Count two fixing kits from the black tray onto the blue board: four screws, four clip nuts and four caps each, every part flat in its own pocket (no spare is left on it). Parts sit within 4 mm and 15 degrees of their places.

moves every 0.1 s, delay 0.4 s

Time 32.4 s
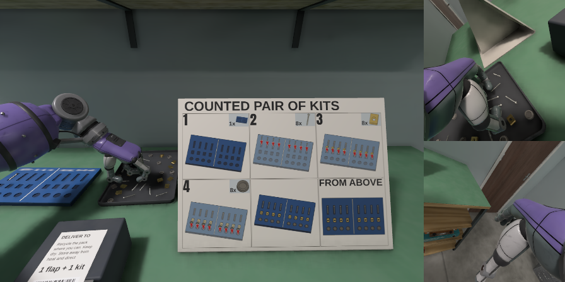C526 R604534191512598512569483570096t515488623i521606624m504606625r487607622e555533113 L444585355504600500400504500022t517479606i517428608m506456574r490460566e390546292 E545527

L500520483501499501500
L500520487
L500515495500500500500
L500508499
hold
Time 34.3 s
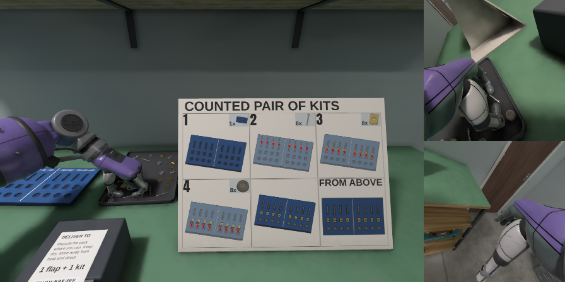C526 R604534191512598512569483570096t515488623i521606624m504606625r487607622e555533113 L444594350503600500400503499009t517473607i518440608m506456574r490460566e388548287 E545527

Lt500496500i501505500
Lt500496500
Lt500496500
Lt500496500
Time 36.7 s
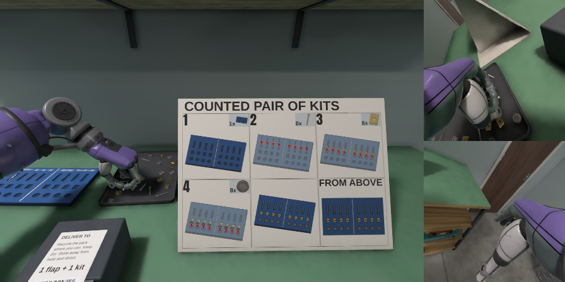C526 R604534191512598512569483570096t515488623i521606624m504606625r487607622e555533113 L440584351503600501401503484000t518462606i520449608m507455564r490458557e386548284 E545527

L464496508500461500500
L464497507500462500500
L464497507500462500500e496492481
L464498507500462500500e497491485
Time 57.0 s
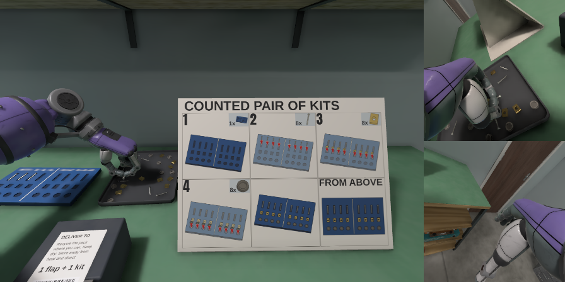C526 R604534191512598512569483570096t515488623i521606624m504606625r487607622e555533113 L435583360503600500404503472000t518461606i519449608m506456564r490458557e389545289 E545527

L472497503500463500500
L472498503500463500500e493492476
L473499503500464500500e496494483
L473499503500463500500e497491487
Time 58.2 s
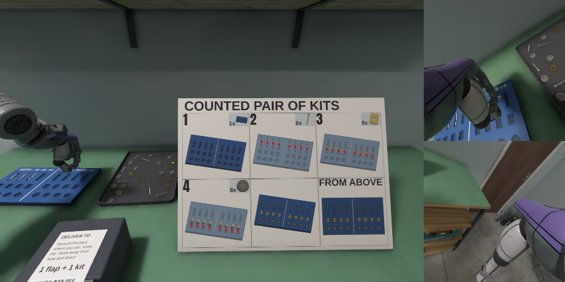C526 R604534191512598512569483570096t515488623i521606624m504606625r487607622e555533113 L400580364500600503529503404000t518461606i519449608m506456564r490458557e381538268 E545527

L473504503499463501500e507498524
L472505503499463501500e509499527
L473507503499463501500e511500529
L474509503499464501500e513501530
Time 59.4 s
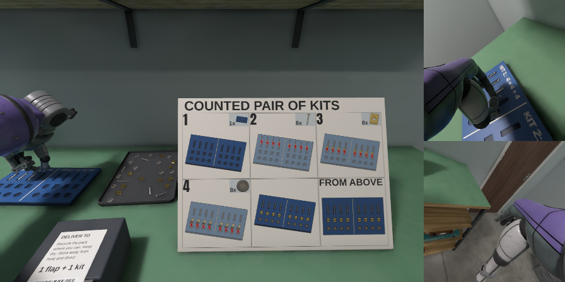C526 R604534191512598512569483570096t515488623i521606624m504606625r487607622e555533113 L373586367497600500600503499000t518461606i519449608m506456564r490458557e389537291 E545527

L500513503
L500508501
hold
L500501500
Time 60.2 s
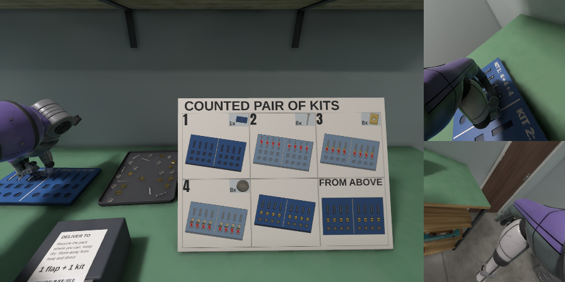C526 R604534191512598512569483570096t515488623i521606624m504606625r487607622e555533113 L373591368496600500600504498000t518461606i519449608m506456564r490458557e390537292 E545527

Lt500501500i500499500
Lt500502500
Lt500502500i500497500
Lt500505500i499493500m500500502r500501502
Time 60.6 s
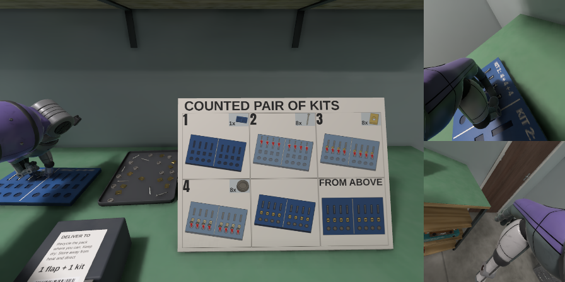C526 R604534191512598512569483570096t515488623i521606624m504606625r487607622e555533113 L373591368496600500600504498000t518462606i519449608m506456564r490458557e390537292 E545527

Lt500508501i498489500m500501505r500501504
Lt499513501i498486500m500500506r500501505
Lt498514501i498486500m500500506r500501505
L500500500t499512500m500500505r500501504
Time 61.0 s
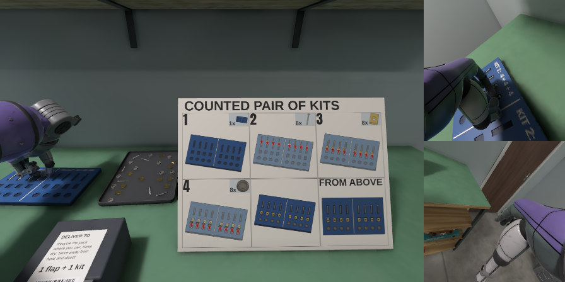C526 R604534191512598512569483570096t515488623i521606624m504606625r487607622e555533113 L373591368496600500600504498001t517465606i519443608m506456565r490458558e390537292 E545527

Lt499510500r500501503
Lt500507499r500500502
Lm500500501
hold
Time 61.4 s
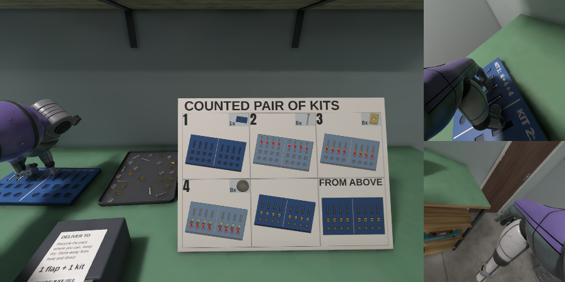C526 R604534191512598512569483570096t515488623i521606624m504606625r487607622e555533113 L373591368496600500600504498021t516479607i517429608m506456572r490460564e390537292 E545527

L500500500
L500496500t501502499
L501491499t501501499
L503483496t501497499
L507477492t500495500
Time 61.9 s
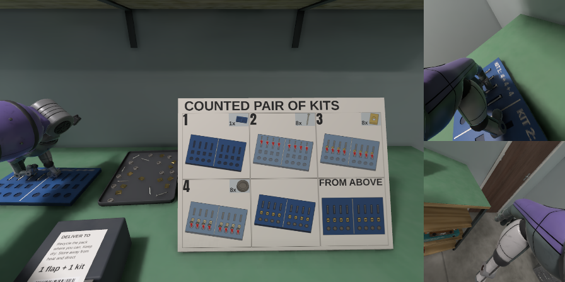C526 R604534191512598512569483570096t515488623i521606624m504606625r487607622e555533113 L373590368496600500600504498027t516484607i516427608m506457574r490460566e390537292 E545527

L518472480500499499500t500496500
L529470468e491486481
L536473462499498500500t500499500e492475479
L540478461499498500500e496468482
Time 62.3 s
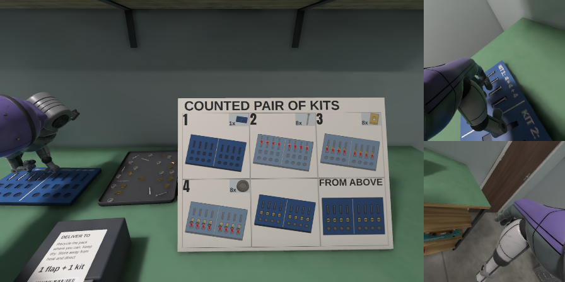C526 R604534191512598512569483570096t515488623i521606624m504606625r487607622e555533113 L374584366496600500600504498025t517482606i516427608m506457574r490460566e389536290 E545527

L544483463499498499500e501466488
L548485464499498499500e505464493
L551487470499497499500e510466503
L555489478498497499500e517467516
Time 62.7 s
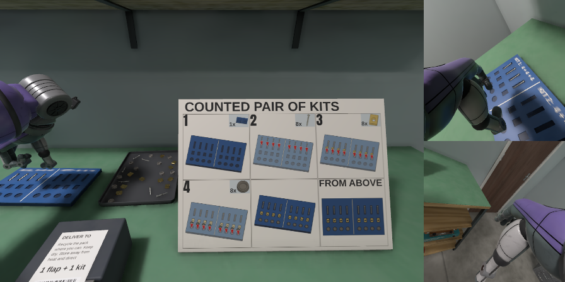C526 R604534191512598512569483570096t515488623i521606624m504606625r487607622e555533113 L391571349496600501600504501022t517479607i516427608m506457574r490460566e386527282 E545527

L558494494498496499500e525474533
L557499511499496499500e531483545
L547504527499496499500e533493547
L535506536499497499500e531505544
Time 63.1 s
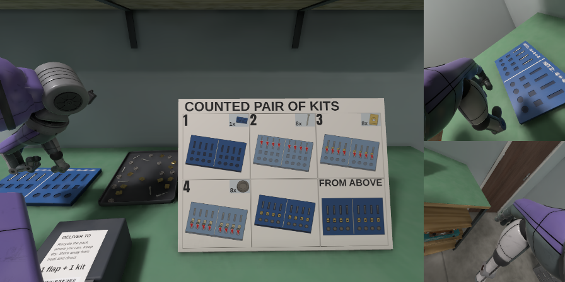C526 R604534191512598512569483570096t515488623i521606624m504606625r487607622e555533113 L410566338496600501600504504022t517479607i516427608m506457574r490460566e390513283 E545527

L527508540499498498500e528512539
L520510540500498498500e525514533
L514511539501498499500e527506527
L511513541501498499500e535489522
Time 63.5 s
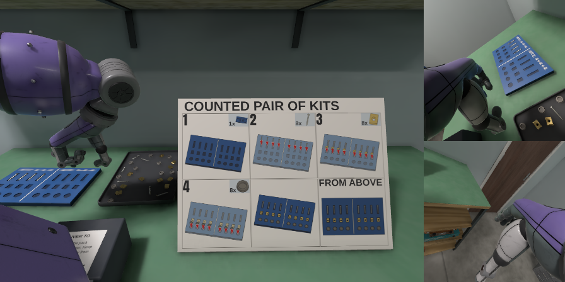C526 R604534191512598512569483570096t515488623i521606624m504606625r487607622e555533113 L430566348495600499600505509022t517479607i516427608m506457574r490460566e403509301 E545527

L511514546501498499500e548478522
L511517549e554484524
L509523551501499500500e553504526
L506528547e546519525
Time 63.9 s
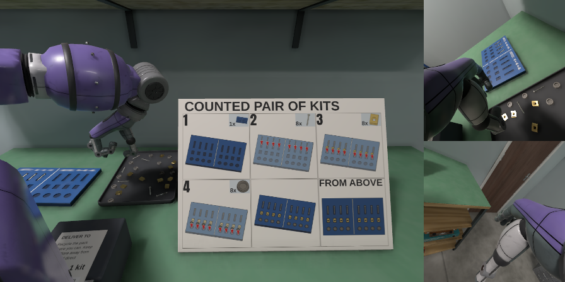C526 R604534191512598512569483570096t515488623i521606624m504606625r487607622e555533113 L437571367496600498599504512022t517479607i516427608m506457574r490460566e416510314 E545527

L503528531502500499500e529521518
L501520515
L500510506
L500503502501500500500
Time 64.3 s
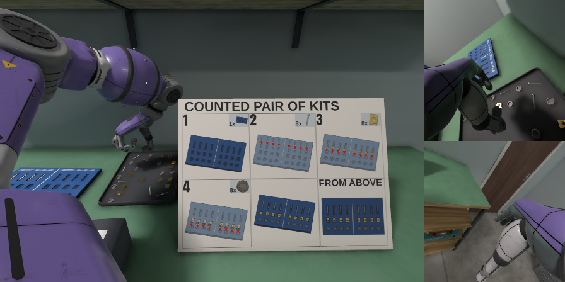C526 R604534191512598512569483570096t515488623i521606624m504606625r487607622e555533113 L441580385496600497599504514022t517479607i516427608m506457574r490460566e438510325 E545527

hold
hold
L499510510501509500500t500501500i500499500
L498520518501517500500
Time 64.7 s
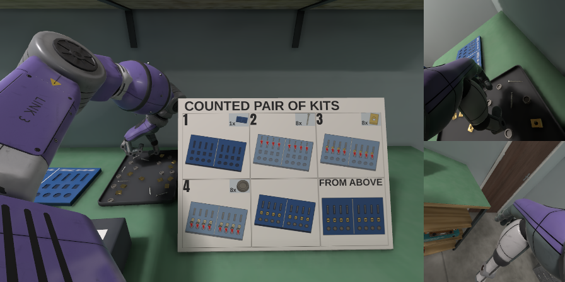C526 R604534191512598512569483570096t515488623i521606624m504606625r487607622e555533113 L441586389497600499599503514022t517479607i516427608m506457574r490460566e442514327 E545527

L498520513500513500500
L499515505
L500508501
hold
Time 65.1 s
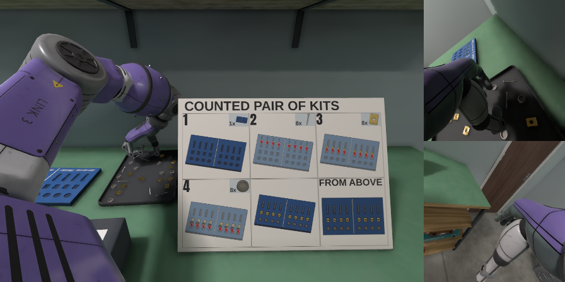C526 R604534191512598512569483570096t515488623i521606624m504606625r487607622e555533113 L441591393497600500600503499023t517480607i516427608m506457574r490460566e442515327 E545527

hold
Lt500497500i500503500
Lt501495500i501505500
Li501505500
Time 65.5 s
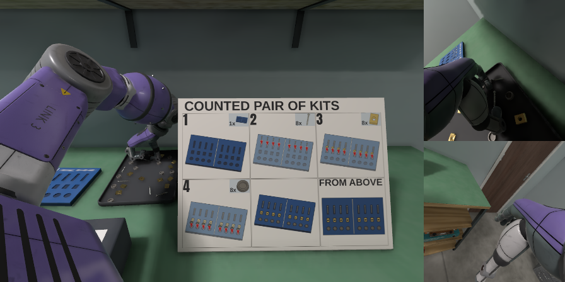C526 R604534191512598512569483570096t515488623i521606624m504606625r487607622e555533113 L441594394497600500600503497023t517480606i516426608m506457574r490460566e443517328 E545527

Li501505500
Lt500498500i500505500
Lt500498500i500505500
Lt500497500i500505500
Lt501496500i501505500
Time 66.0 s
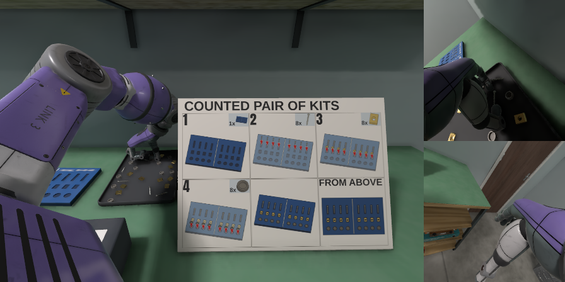C526 R604534191512598512569483570096t515488623i521606624m504606625r487607622e555533113 L441594394497600500600503497016t517476606i518433608m506457574r490460566e443517328 E545527

Lt501496500i501505500
Lt501496500i501505500
Lt500496500i500505500
Lt499496500i500505500
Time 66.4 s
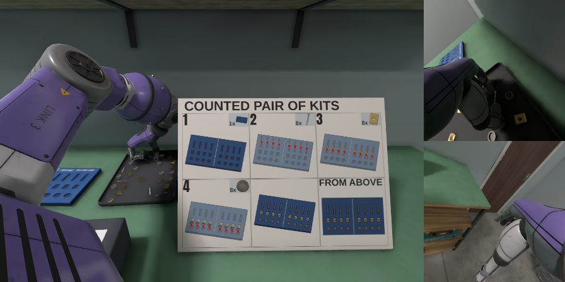C526 R604534191512598512569483570096t515488623i521606624m504606625r487607622e555533113 L441594394497600500600503497010t517473606i518439608m506457574r490460566e443517328 E545527

Lt500496500i501505500
Lt500496500i501505500
Lt500496500
Lt500496500
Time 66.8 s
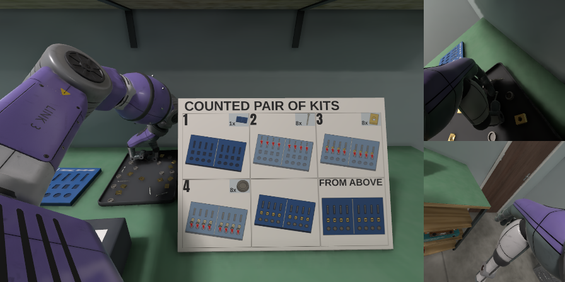C526 R604534191512598512569483570096t515488623i521606624m504606625r487607622e555533113 L441594394497600500600503497002t517468606i519445608m506457574r490460566e443517328 E545527

Lt500496500
Lt500496500
Lt500500499i500501499
Lt500498498i500504498m500500499r500500499
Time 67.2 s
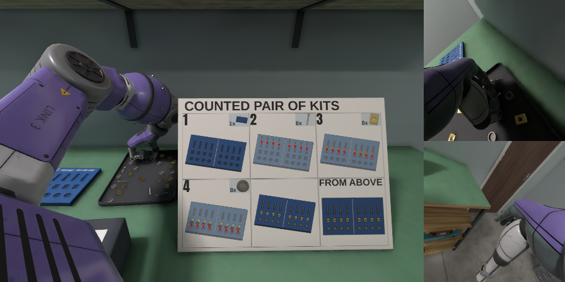C526 R604534191512598512569483570096t515488623i521606624m504606625r487607622e555533113 L441594394497600500600503497000t517464607i519448608m506457574r490460566e443517328 E545527

L500500500t501497497i501504497m500500497r500500497
L500495500i501504498
L500490500m500500497r500500497
L500486500t500497499m500500497r500500497
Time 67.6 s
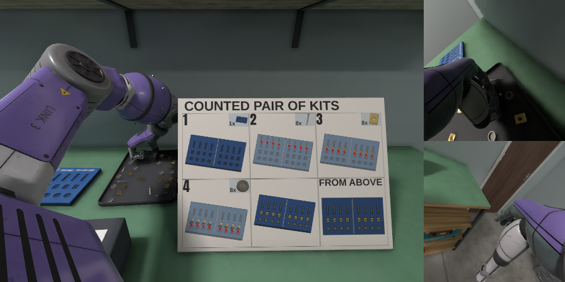C526 R604534191512598512569483570096t515488623i521606624m504606625r487607622e555533113 L441594394497600500600503497000t517463606i519449607m506457574r490460565e443517328 E545527

L500485500m500500497
L500489500m500500497r500500497
hold
Lm500500497r500499498
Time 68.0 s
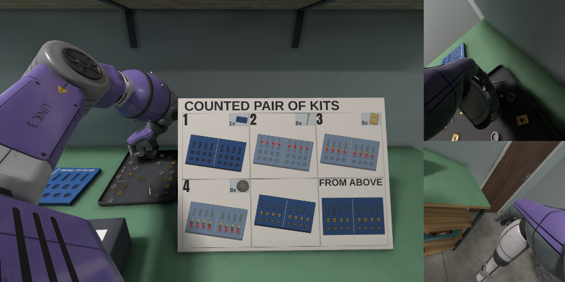C526 R604534191512598512569483570096t515488623i521606624m504606625r487607622e555533113 L441589394497600500600503497000t518462606i520450608m507456569r490460561e442516327 E545527

hold
L498499499
L491493496m500499499r499499499
L482487491
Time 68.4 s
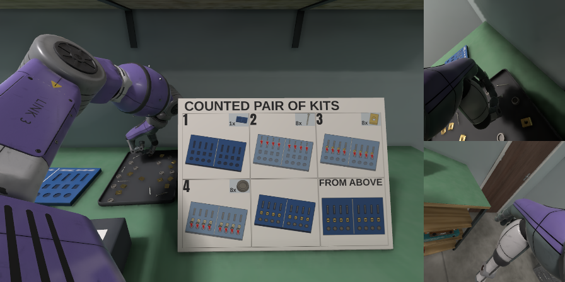C526 R604534191512598512569483570096t515488623i521606624m504606625r487607622e555533113 L441587394497600500600503497000t518462606i520449608m507456566r490459558e441515327 E545527

L466486484
L451488477e449493477
L447494474500500500500e453490473
L448497474e461489472
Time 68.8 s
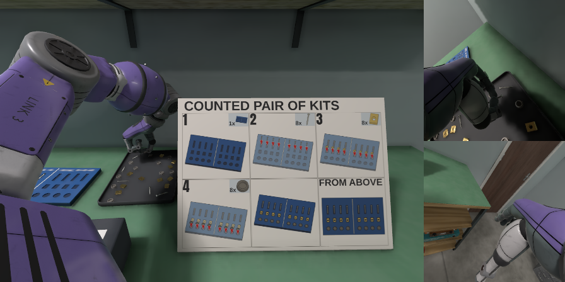C526 R604534191512598512569483570096t515488623i521606624m504606625r487607622e555533113 L437584392497600500600503497000t518462606i520449608m507456565r490458558e437513325 E545527

L447499474e468488472
L444501473e474485471
L443503472500499501500e481483473
L445506473
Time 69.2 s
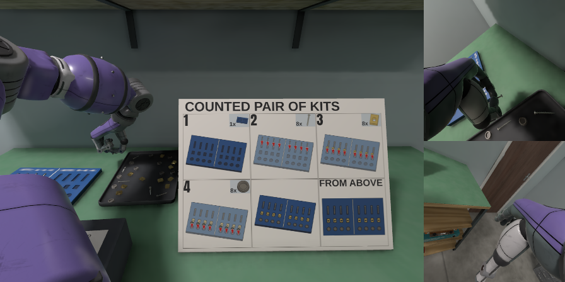C526 R604534191512598512569483570096t515488623i521606624m504606625r487607622e555533113 L416581382497600501600503497000t518462606i520449608m507455565r489458557e417509314 E545527

L458510480
L474511488
L487508494
hold
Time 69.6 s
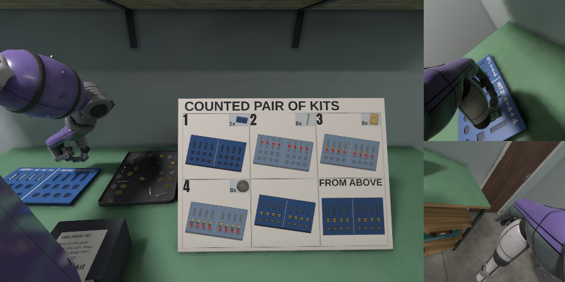C526 R604534191512598512569483570096t515488623i521606624m504606625r487607622e555533113 L392583370497600501600503497000t518462606i520450608m507455565r489458557e407502302 E545527

hold
hold
L500507500499499500500
L501513500
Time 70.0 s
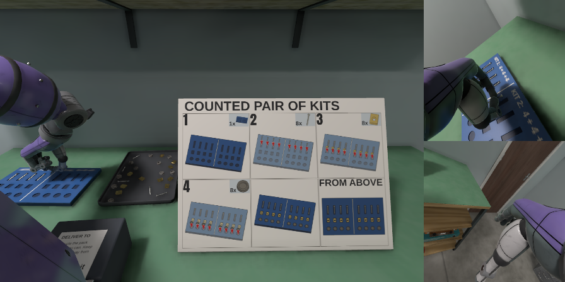C526 R604534191512598512569483570096t515488623i521606624m504606625r487607622e555533113 L385586367497600501600503498000t518462606i520450608m507455565r489458557e406502300 E545527

L501512501
L500508501
hold
hold
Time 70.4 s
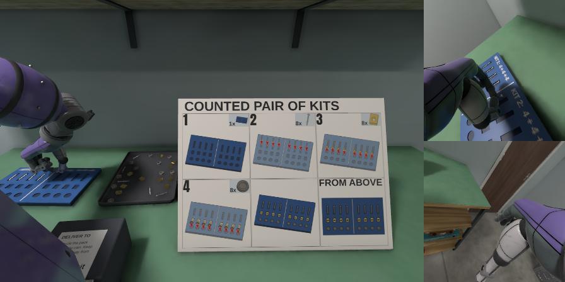C526 R604534191512598512569483570096t515488623i521606624m504606625r487607622e555533113 L385589367497600500600503499000t518462606i520450608m507455565r489458557e406504301 E545527

hold
Lt500498500i500502499
Lt500499500i500501500
Lt500501500i500499500
